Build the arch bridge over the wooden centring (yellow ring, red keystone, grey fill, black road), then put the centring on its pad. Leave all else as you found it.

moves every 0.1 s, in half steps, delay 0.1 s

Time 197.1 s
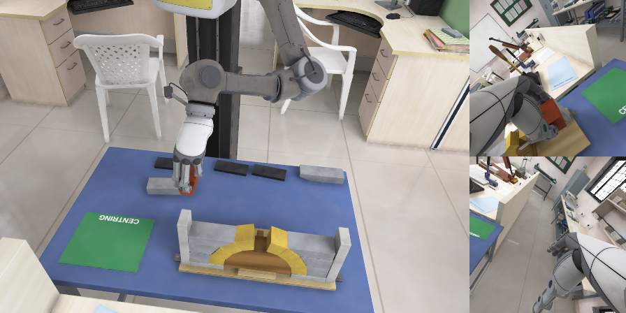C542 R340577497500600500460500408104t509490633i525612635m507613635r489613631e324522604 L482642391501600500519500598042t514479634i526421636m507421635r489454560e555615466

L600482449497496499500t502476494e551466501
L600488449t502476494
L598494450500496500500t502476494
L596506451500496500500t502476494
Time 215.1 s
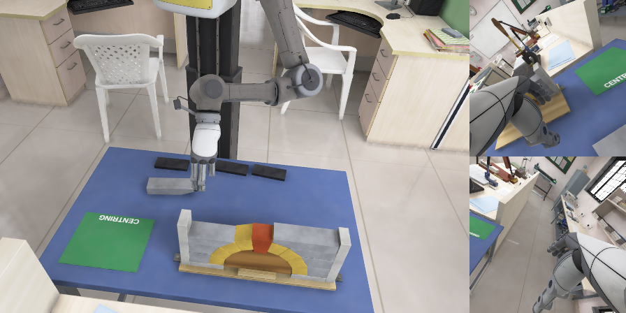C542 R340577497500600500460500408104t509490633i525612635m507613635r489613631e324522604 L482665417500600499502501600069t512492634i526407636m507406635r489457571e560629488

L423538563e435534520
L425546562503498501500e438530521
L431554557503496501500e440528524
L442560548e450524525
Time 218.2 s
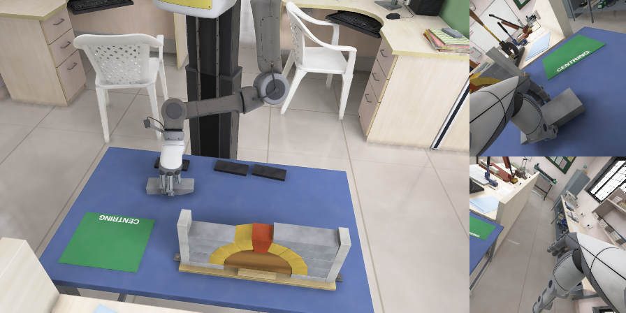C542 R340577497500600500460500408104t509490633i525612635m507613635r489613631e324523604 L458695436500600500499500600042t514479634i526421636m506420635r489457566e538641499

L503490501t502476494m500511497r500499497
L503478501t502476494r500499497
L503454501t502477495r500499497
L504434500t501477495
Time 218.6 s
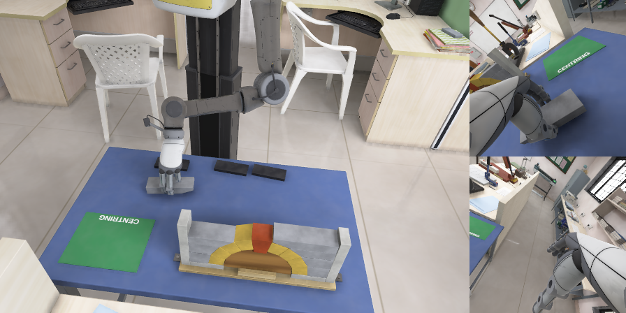C542 R339577497500600500460500408104t509490633i525612635m507613635r489613631e324523604 L458693436500600500499500600042t514479634i526421636m507420635r489455562e538641499

L509410491500502500500t502477495r500499499e504490475
L514400481t502477495r500499499e506484462
L527406462500502500500t502476495e514478456
L539418442500504500500t502476495e521474452
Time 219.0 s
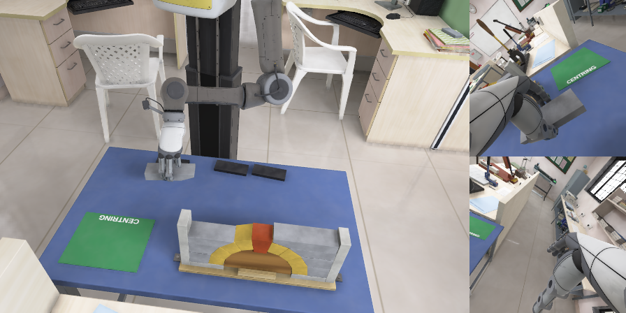C542 R340577497500600500460500408104t509490633i525612635m507613635r489613631e324522604 L460675433500600500500500600042t514479634i526421636m507421635r489454560e540640495

L546430431t502476494e526470449
L552438425500504500500t502476494e529466450
L555444422500504500500t502476494e531462453
L555448422t502476494e531460453
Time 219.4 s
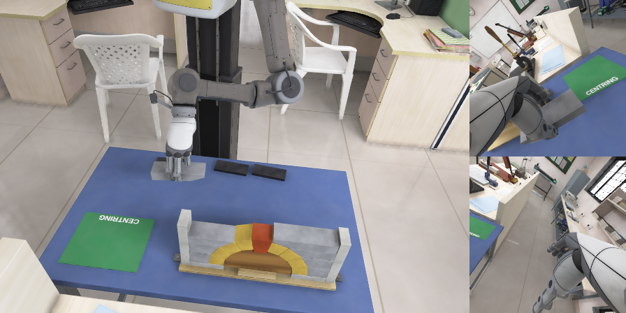C542 R340577497500600500460500408104t509490633i525612635m507613635r489613631e324523604 L470661418500600500503500600042t514479634i526421636m507421635r489454560e546633485

L557452421500502500500t502476494
L556454419498504501500t502476494
L557458418497504499500t502477495
L557462418497504499500t502477495
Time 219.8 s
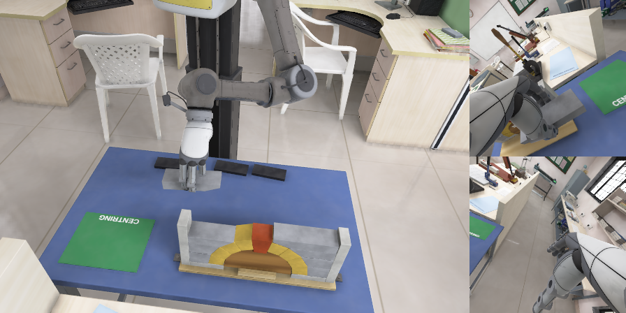C542 R340577497500600500460500408104t509490633i525612635m507613635r489613631e324522604 L481652400500600500505500600042t514479634i526421636m507421635r489454560e553625476

L557466418498504501500t502477494
L558470415498504501500t502476494
L559484417498504501500t502476494e516460466
L555500422498504501500t502476495e510466472
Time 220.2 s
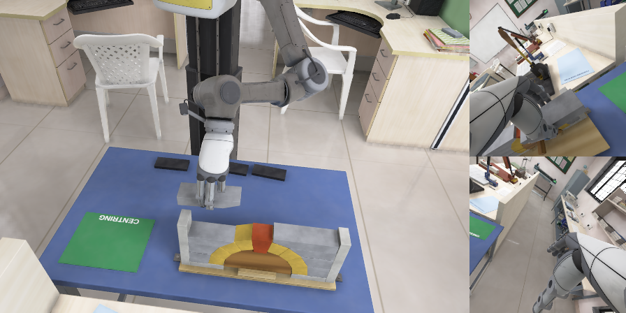C542 R340577497500600500460500408104t509490633i525612635m507613635r489613631e324522604 L492647384500600500508500600042t514479634i526421636m507421635r489454560e557617469

L540524444t502477495e497484483
L521540468497502499500t502477495i498513497
L507538487t502476494
L499524498t502476494
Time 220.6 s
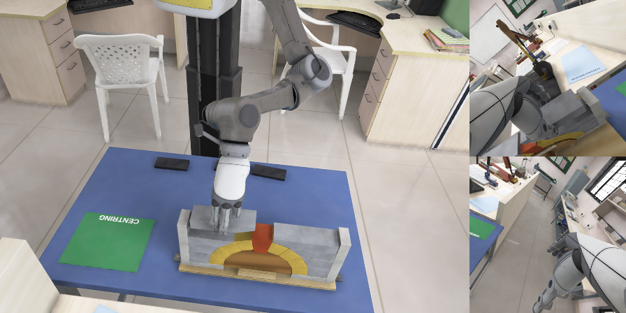C542 R340577497500600500460500408104t509490633i525612635m507613635r489613631e324522604 L501653370500600500511500599042t514479634i526421636m507421635r489454560e558612465

Lt502476494
L498500505t502476494
L500496504t502476494
Lt501476494
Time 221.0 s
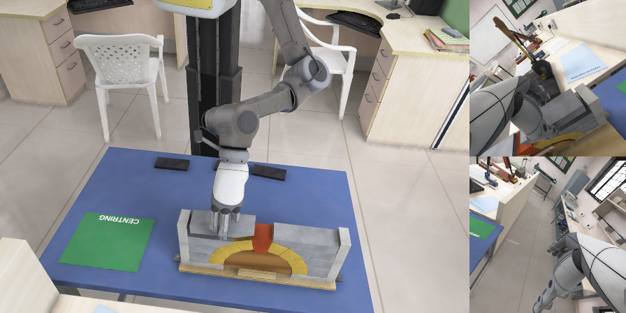C542 R340577497500600500460500408104t509490633i525612635m507613635r489613631e324522604 L500656370500600499511501599042t514479634i525421636m507421635r489454560e557614466

Lt501476494
Lt501476494
L500494504t501476494
Lt501476494
Lt501476494
L499494503t501476494
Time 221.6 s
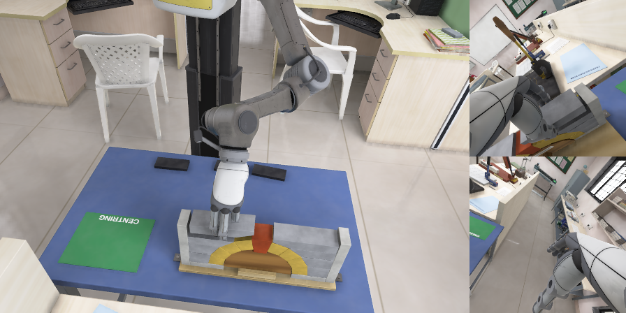C542 R340577497500600500460500408104t509490633i525612635m507613635r489613631e324522604 L500656370500600499511501599042t514479634i525421636m507421635r489454560e557614466

Lt501476494
Lt501476494
L501496502501500502500t501477494i499513497
L500500504498500505500t501477494
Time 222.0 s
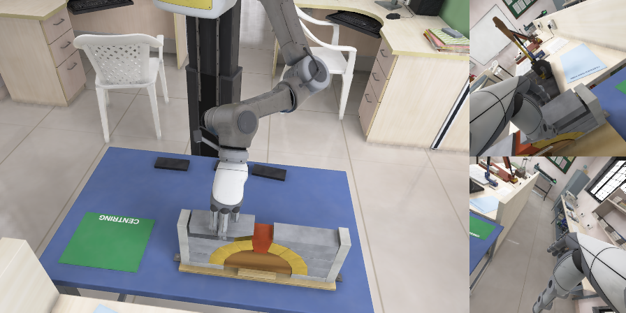C542 R340577497500600500460500408104t509490633i525612635m507613635r489613631e324522604 L500656370500600499511501599042t514479634i525421636m507421635r489454560e557614466

L498506505498500505500t501476494
L496514505t501476495
L495512503t501476494
L497508502t501476494
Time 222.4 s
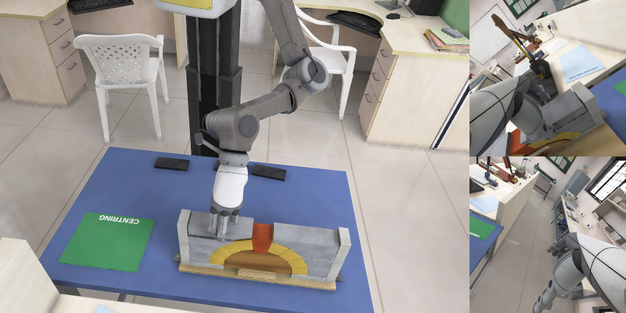C542 R340577497500600500460500408104t509490633i525612635m507613635r489613631e324522604 L499659371498600499511501599042t514479634i526421636m507421635r489454560e557615468

Lt501476494
L501496502t501476494
Lt501476494
L502494503t501476494
Lt501476494
L501498502t500488498i499506499m500505499
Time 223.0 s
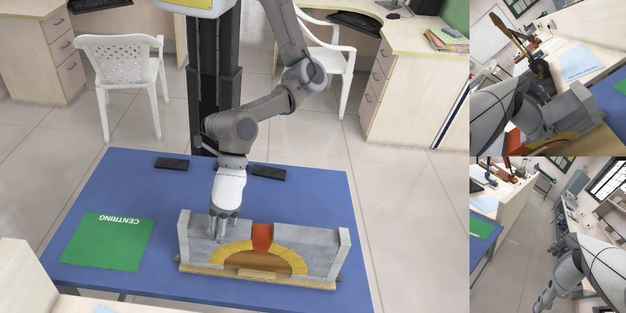C542 R340577497500600500460500408104t509490633i525612635m507613635r489613631e324522604 L499661371498600499511501599042t514479634i526421636m507421635r489454560e556616468

L501498502t500501500i500501500m500501500
Li500499500m500499500
hold
Lt500499500i500499500m500499500
Lt500501500i500499500m500499500
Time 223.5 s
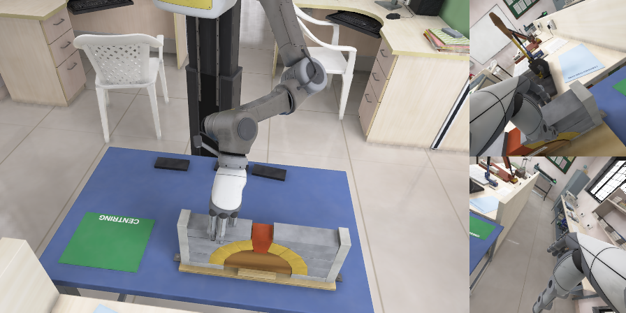C542 R340577497500600500460500408104t509490633i525612635m507613635r489613631e324522604 L498660371498600499511501599046t513482634i526419636m507419635r489454560e556616468

Lt499504500i500495500m500495500r500500501
Lt499507500i500491500m500492500r500502505
Lt499508500i500490500m500490500r500501506
Lt499507500i500492500m500492500r500501506
Lr500501506
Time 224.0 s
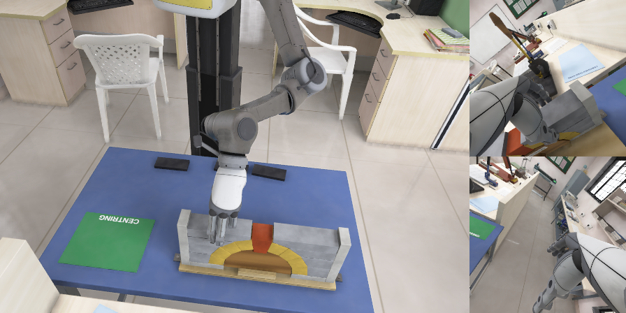C542 R340577497500600500460500408104t509490633i525612635m507613635r489613631e324522604 L498660371498600499511501599061t512488634i526411636m507411636r489455564e556616468

Lt500501500
L501492502r500501503
L501484502
L500470504r500500501
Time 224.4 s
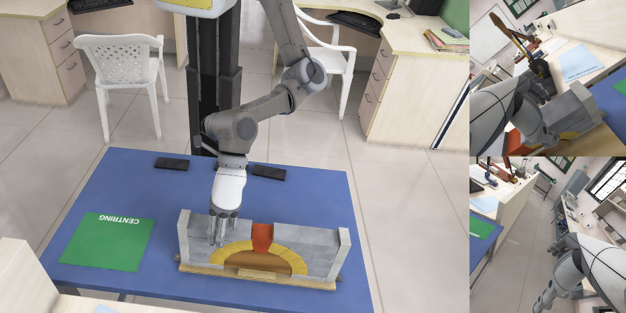C542 R340577497500600500460500408104t509490633i525612635m507613635r489613631e324522604 L498660371498600499511501599069t512492634i526407636m507407636r489456570e556616468

L499454510
L488454532
L471472567
L461488590
